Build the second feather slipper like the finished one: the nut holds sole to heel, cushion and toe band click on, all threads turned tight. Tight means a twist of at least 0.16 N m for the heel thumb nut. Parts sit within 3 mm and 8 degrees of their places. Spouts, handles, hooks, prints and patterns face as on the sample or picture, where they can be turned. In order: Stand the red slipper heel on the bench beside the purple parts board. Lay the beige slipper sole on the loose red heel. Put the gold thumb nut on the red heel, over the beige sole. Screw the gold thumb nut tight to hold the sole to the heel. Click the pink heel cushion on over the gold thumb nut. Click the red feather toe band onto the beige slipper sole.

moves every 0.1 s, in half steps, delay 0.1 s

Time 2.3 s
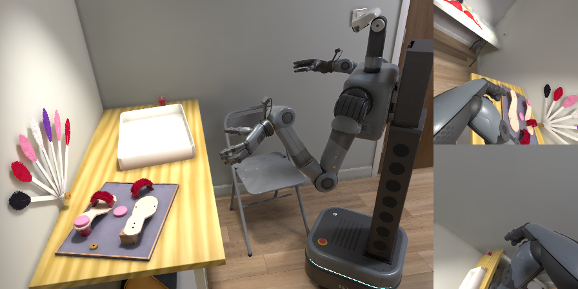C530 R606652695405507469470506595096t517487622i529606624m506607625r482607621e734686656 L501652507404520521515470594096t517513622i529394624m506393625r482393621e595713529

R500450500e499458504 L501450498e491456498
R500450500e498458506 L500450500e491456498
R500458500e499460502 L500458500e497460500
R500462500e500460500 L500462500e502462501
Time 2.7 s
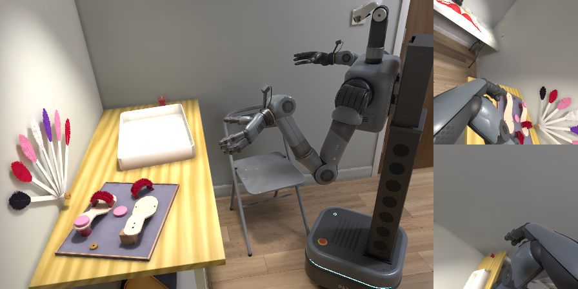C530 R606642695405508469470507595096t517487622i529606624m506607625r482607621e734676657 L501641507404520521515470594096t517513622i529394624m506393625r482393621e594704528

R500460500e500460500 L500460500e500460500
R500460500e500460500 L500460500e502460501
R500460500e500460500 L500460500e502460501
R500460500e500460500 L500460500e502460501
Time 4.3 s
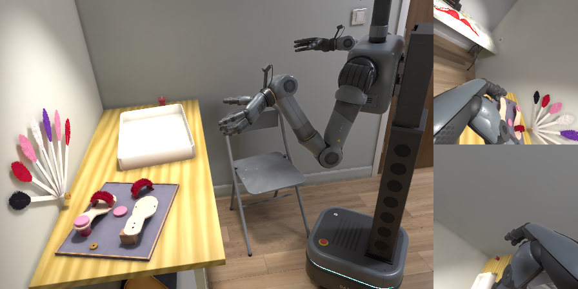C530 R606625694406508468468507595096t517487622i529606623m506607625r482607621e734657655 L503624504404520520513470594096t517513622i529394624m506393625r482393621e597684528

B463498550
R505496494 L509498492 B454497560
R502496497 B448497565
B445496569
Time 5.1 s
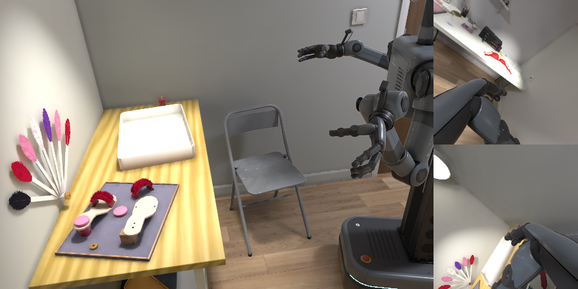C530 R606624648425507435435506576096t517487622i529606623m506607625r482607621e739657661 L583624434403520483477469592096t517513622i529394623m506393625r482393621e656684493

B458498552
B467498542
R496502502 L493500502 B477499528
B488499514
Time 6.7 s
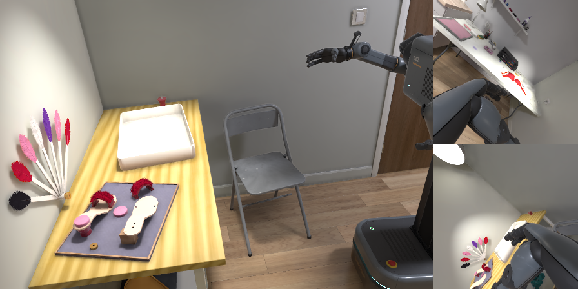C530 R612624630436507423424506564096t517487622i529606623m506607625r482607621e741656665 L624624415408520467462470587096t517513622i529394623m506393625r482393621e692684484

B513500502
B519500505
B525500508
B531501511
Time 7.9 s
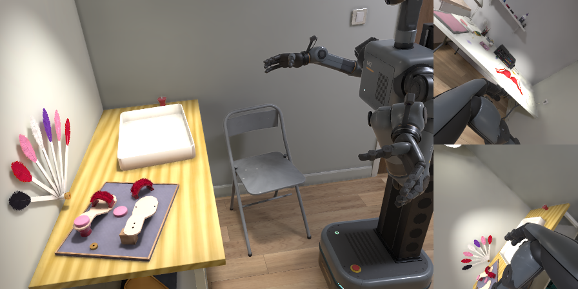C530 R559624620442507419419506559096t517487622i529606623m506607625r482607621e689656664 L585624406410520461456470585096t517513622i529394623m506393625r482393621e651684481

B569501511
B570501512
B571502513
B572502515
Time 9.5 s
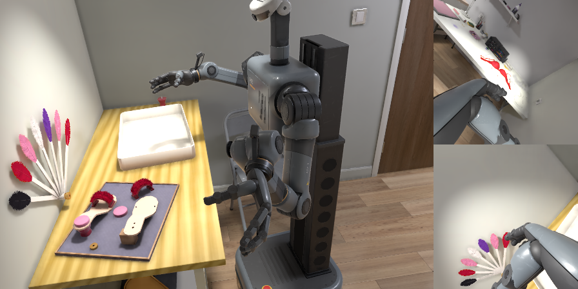C530 R439624585455508411411507546096t517487622i529606623m506607625r482607621e559656648 L498624377417520447444470577096t517513622i529394623m506393625r482393621e551684461

B529500504
B523500503
B516500503
B510500503
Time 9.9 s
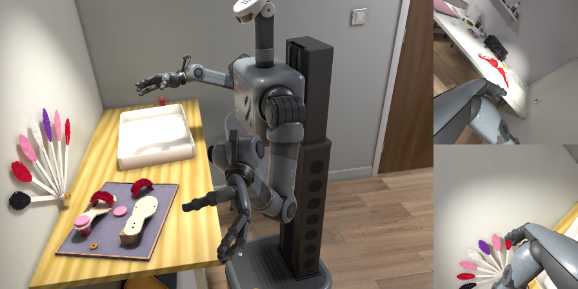C530 R426624581456508411411507545096t517487622i529606623m506607625r482607621e545656645 L488624374418520446443470576096t517513622i529394623m506393625r482393621e539684457

hold
hold
hold
B500500500
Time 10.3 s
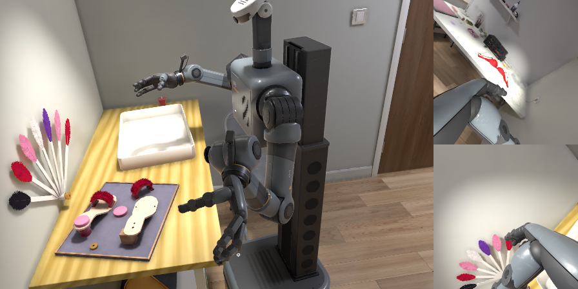C530 R425624580456507410411506544096t517487622i529606623m506607625r482607621e542656644 L487624373418520446443470576096t517513622i529394623m506393625r482393621e537684457

Rr501492501
Rr503463497
Rr505437472
Rr504445451
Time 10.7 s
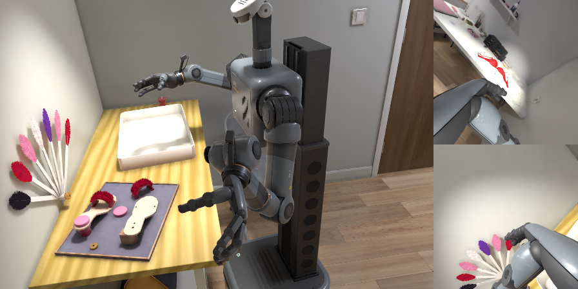C530 R425624580456507411411507544096t517487622i529606623m506607625r484584621e542656644 L486624373418520446443470576096t517513622i529394623m506393625r482393621e537684457

Rr502470454
Rr500493474
Rr500499492
Rr500500495
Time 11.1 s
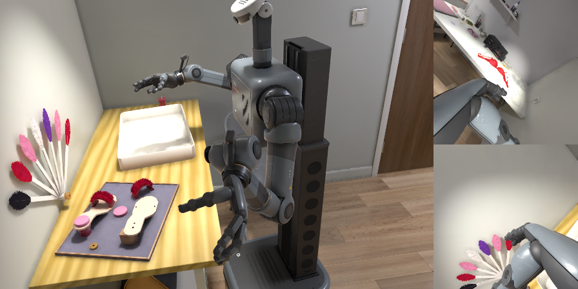C530 R425624580456507411411506544096t517487622i529606623m506607625r487540572e542656644 L487624373418520446443470576096t517513622i529394623m506393625r482393621e537684457

R500498500r500501495
R498494503493500500500
R494486508481500496500e498498503
R490476513468500493500e495494506
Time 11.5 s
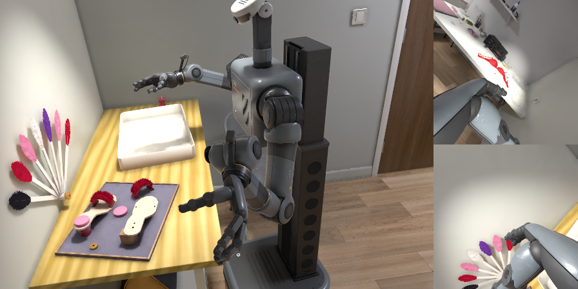C530 R425623581456504410411509544096t517487622i529606623m506607625r487540567e542657644 L487624373418520446443470576096t517513622i529394623m506393625r482393621e537684457

R486468522456500492500e492494507
R481458536444500488500e491494508
R473452549431502485500e488492509
R466450565419504484500e487492510
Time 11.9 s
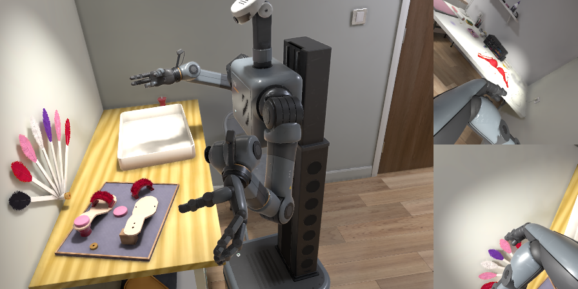C530 R421614587455475414413532537096t517487622i529606623m506607625r487540566e540655646 L487624373418520446443470576096t517513622i529394623m506393625r482393621e537684457

R460452583410504480500e484490511
R453456605401506478500e483488512
R447466626391508478500e482488514
R444484643384510477500
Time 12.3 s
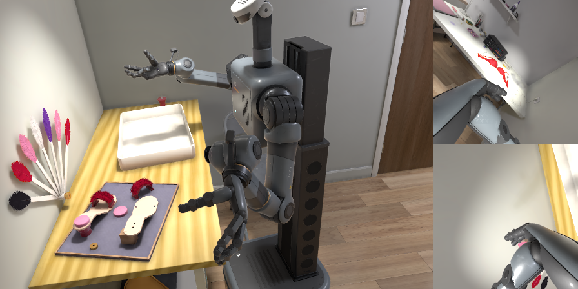C530 R411603609445433451421561505096t517487622i529606623m506607625r487540566e537653648 L487624373418520446443470576096t517513622i529394623m506393625r482393621e537684457

R443504658381514478500
R446524667378518478500
R454546671376522481500
R462568667375526483500
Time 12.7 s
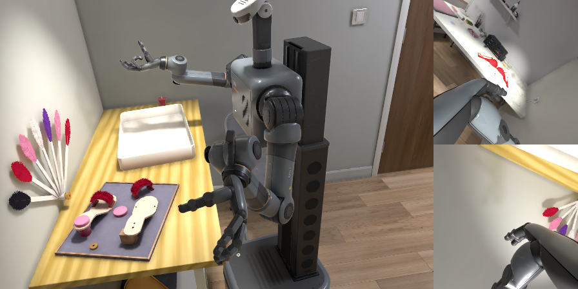C530 R398605647431432525429555457096t517487622i529606623m506607625r487540566e532650651 L487624373418520446443470576096t517513622i529394623m506393625r482393621e536684457

R472586657378528485500
R484598644383532489500
R496606625389536491500
R504608604396538492500e482480511
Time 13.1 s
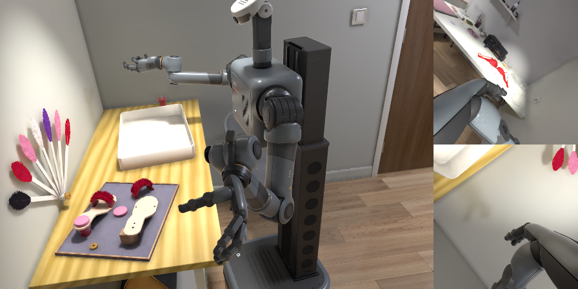C530 R394627682440489580420512441096t517487622i529606623m506607625r487540566e528647654 L487624373418520446443470576096t517513622i529394623m506393625r482393621e536684457

R513602585405540493500e484476511
R519594567415540496500e486480509
R523584550425536496500e487484508
R522572537435534496500e488486506
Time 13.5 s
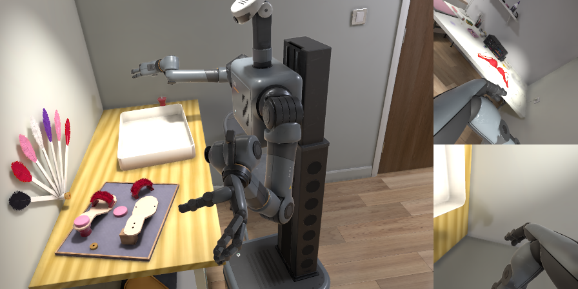C530 R398652700466549580406483471096t517487622i529606623m506607625r487540566e524643656 L487624373418520446443470576096t517513622i529394623m506393625r482393621e537684457

R519556524447530497500e489488504
R516546515458524499500e492492504
R513532510471518498500e496494502
R508518506483512500500e496494502
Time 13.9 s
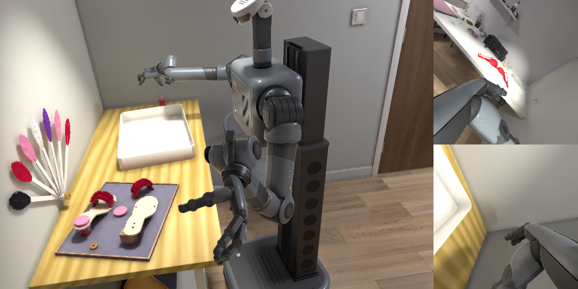C530 R403665704482577562402479499096t517487622i529606623m506607625r487540566e522640657 L487624373418520446443470576096t517513622i529394623m506393625r482393621e537684457

R503508502493506500500e499496502
hold
hold
R500500503t500501500
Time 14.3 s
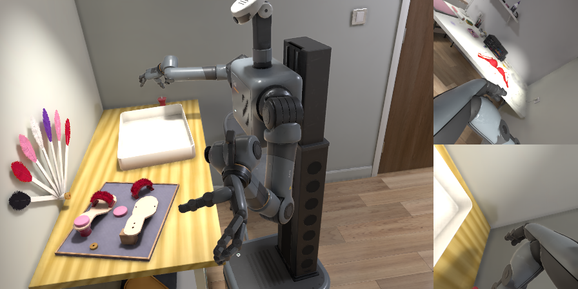C530 R404667705485580558402479504096t517487622i529606623m506607625r487540566e521640657 L487624373418520446443470576096t517513622i529394623m506393625r482393621e536684457

R503508512500500497500t500506502i499494501m500494500
R503520525499500494500t500511502i499489501m500488500
R505534544499500492500t500514502i499489501m500488500
R507544560497502488500i500495500m500489500
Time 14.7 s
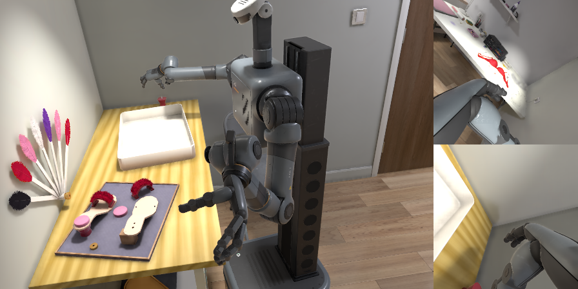C530 R404670709488581558402482504087t517495624i528597625m506599625r487540566e520639657 L487624373418520446443470576096t517513622i529394623m506393625r482393621e536684456

R508554572496502485500t500502499i500495500m500495500
R510558576499502484500t500501499m500497500
R508554572498504486500t500502500i500498500m500498500
R507546563498502489500t500513501i500494501m500493500r500500498
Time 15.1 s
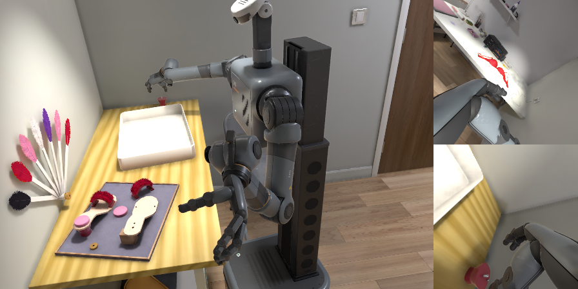C530 R407682725498583556400494506074t517501623i528591625m506592625r487540566e513635658 L487624373418520446443470576096t517513622i529394623m506393625r482393621e536684456

R506532545499502492500t500501500i500499500m500499500r500500501
R505522529500502493500m500501500r500500501
R504510515r500500501
hold
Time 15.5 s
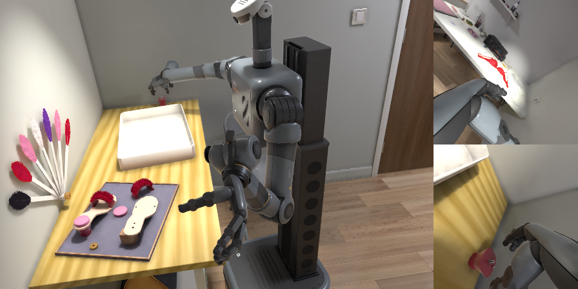C530 R408688734504583556400500507069t517504624i527590625m506590625r487540567e504635657 L487624373418520446443470576096t517513622i529394623m506393625r482393621e536684456

hold
hold
R498514503
R498530509
R498536509
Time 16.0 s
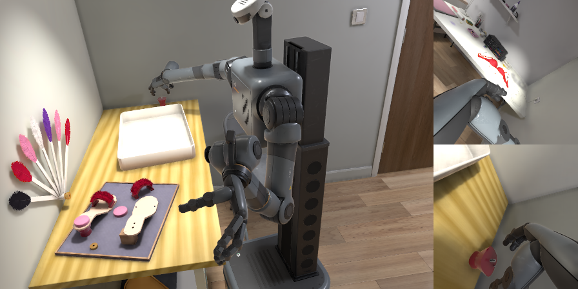C530 R408690735504583556400500507071t517503624i528590625m506590625r487540567e502636656 L487624373418520446443470576096t517513622i529394623m506393625r482393621e536684457

R500534507
R499530504
R502528501
R500524500
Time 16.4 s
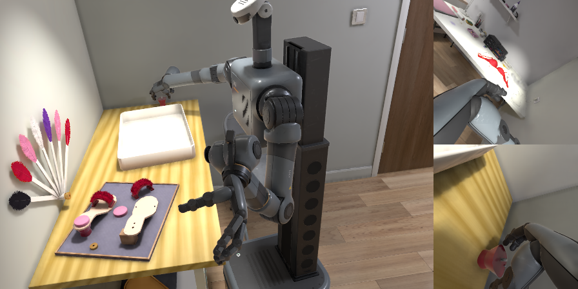C530 R408698736504583556400500507071t517503624i528590625m506590625r487540567e498639654 L487624373418520446443470576096t517513622i529394623m506393625r482393621e536684456

R500522500
R500514500
hold
hold
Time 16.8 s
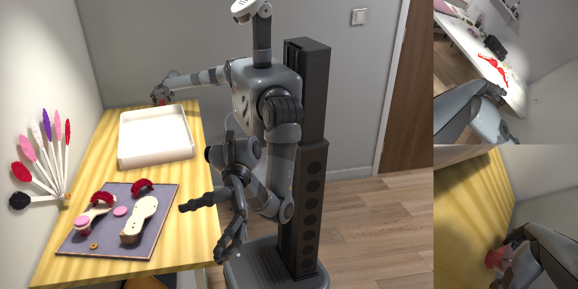C530 R408701736504583556400500507071t517503624i528590625m506590625r487540567e497641653 L487624373418520446443470576096t517513622i529394623m506393625r482393621e536684456

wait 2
Rt500506500i500495500m500495500
hold
Rm500495500
Rt500505500i500495500m500495500
Rt500505500i500495500m500495500
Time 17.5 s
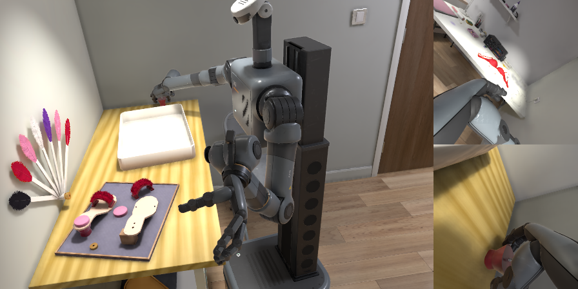C530 R408701736504583556400500507061t517508624i527586625m506586625r487540567e497641653 L487624373418520446443470576096t517513622i529394623m506393625r482393621e536684456

Ri500495500m500495500
Rt500504500i500495500m500495500
Rt500504500i500495500m500495500
Rt500504500i500495500m500495500
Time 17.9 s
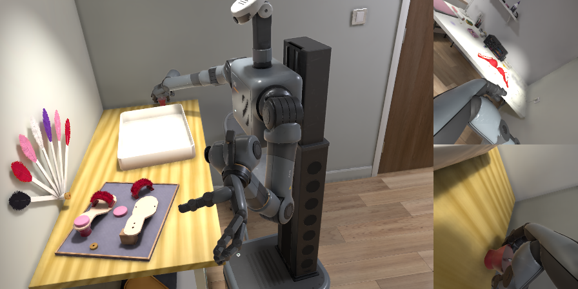C530 R408701736504583556400500507051t517513624i527580625m506580625r487540567e497641653 L487624373418520446443470576096t517513622i529394623m506393625r482393621e536684457

Rt500504500i500495500m500495500
Rt500504500i500495500m500495500
Rt499500500i500495500m500499500
Rt500499500i500495500
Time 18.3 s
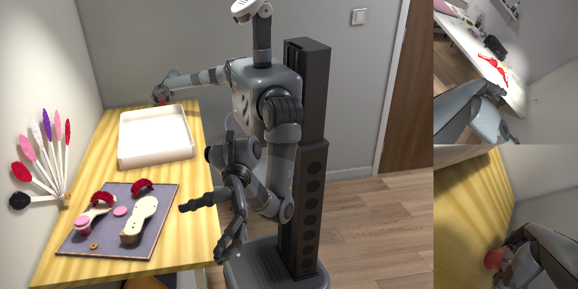C530 R408701736504583556400500507042t517516624i526574625m506575625r487540567e497641653 L487624373418520446443470576096t517513622i529394623m506393625r482393621e536684457

Rt500501500i500499500m500498500
Rt501508499i500498499m500496499r500500499
Rt501514498i500497499m500494498r500500497
Rt501515498i500495499m500493498
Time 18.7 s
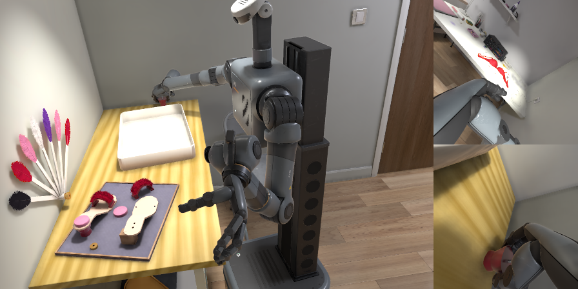C530 R408701736504583556400500507041t517515624i526572625m506574625r487540567e497641653 L487624373418520446443470576096t517513622i529394623m506393625r482393621e536684457

Ri500494499r500500497
Ri499493499m500493498r500500497
Rr500500497
Rr500500497
hold
Rt500513498r500501497
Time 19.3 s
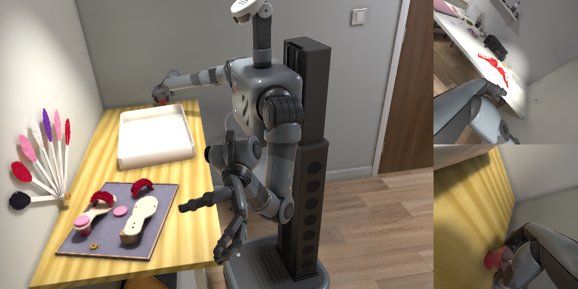C530 R408701736504583556400500507038t517518623i526571625m506574624r487541560e497641653 L487624373418520446443470576096t517513622i529394623m506393625r482393621e536684456

R501492498
R501476496
R502462491t501513498r500501498
R502452487
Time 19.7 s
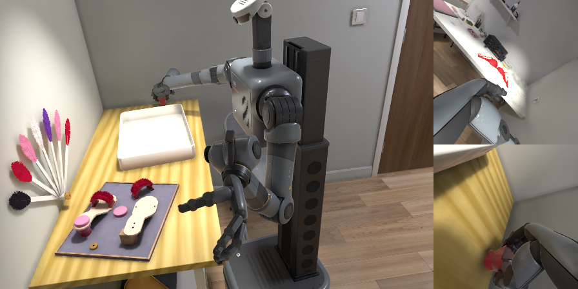C530 R408698735504583556400500507037t517518623i526571625m506573624r487541558e498640654 L487624374418520446443470576096t517513622i529394623m506393625r482393621e536684456

R502446481499500502500
R502446471496500502500
R504448458494500505500
R506450442491502508500
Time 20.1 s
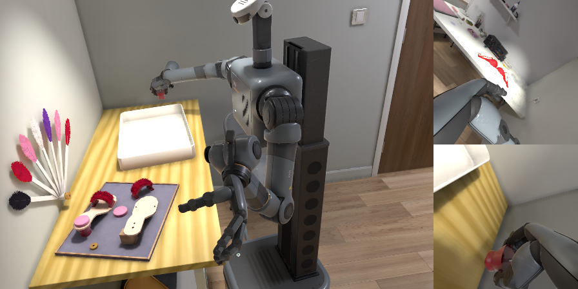C530 R408687730503584554400498507037t517518623i526571625m506573624r486542557e506635657 L487624374418520446443470576096t517513622i529394623m506393625r482393621e536684457

R508454433491502508500
R507458435491502508500
R505466446492502507500
R505478464494502505500
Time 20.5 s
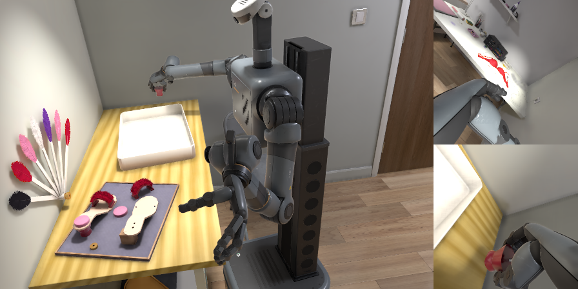C530 R410677716498587549401492509037t517518623i526571625m506573624r486542557e517633659 L487624373418520446443470576096t517513622i529394623m506393625r482393621e536684457

R503488480
R502496491497500500500
Rt502513498i499493499m500493499r500501500
hold
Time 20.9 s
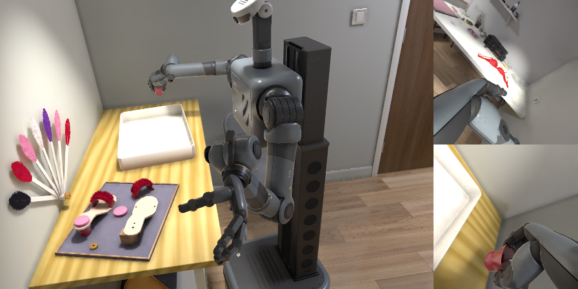C530 R410675712497588547401491510037t517518623i526571625m506573624r486542557e520634659 L487624373418520446443470576096t517513622i529394623m506393625r482393621e536684456

hold
B500500505
B499500518
R498500499 L501500498 B497500537
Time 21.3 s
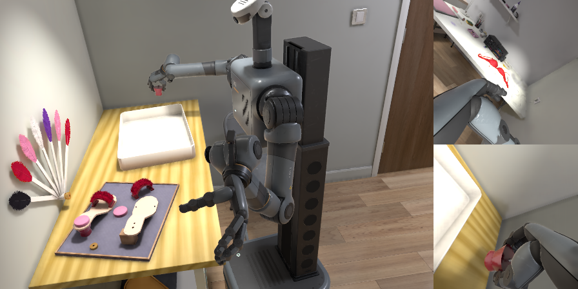C530 R409675711496588547401491509037t517518623i526571625m506573625r486543556e520634659 L488624373418520446442470576096t517513622i529394623m506393625r482393621e537684456

R498498496 B495500553
R499496494 L505502496 B494500561
B494500560
R500500500 B495500553
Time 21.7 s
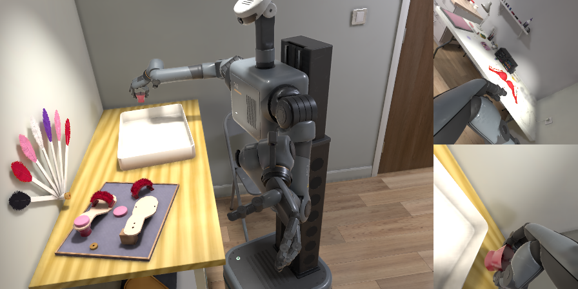C530 R385675687489588546401491493037t517518623i526571625m506573625r486543557e505634654 L517624366428520433431470566096t517513622i529394623m506393625r482393621e550684456

B496500539
B498500520
R502500504 L497498500
R504500505 L496498502
